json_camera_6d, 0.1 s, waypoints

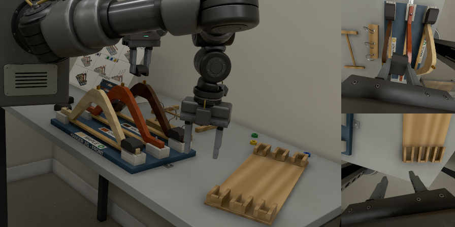R 73 87 1050, -9 95 30, 96 16 -22, 58. L -98 -140 1391, -10 95 31, -82 10 -56, 37. Base. Camera 1359, 9 -95 -30
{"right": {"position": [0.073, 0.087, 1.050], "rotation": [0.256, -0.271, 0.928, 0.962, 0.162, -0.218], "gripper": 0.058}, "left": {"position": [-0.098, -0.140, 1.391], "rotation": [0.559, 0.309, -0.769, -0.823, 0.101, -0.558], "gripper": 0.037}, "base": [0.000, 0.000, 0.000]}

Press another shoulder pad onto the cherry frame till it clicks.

{"right": {"position": [0.072, 0.088, 1.050], "rotation": [0.251, -0.273, 0.929, 0.964, 0.160, -0.213], "gripper": 0.058}, "left": {"position": [-0.060, -0.104, 1.322], "rotation": [0.594, 0.298, -0.747, -0.799, 0.110, -0.591], "gripper": 0.001}, "base": [-0.001, 0.000, 0.000]}
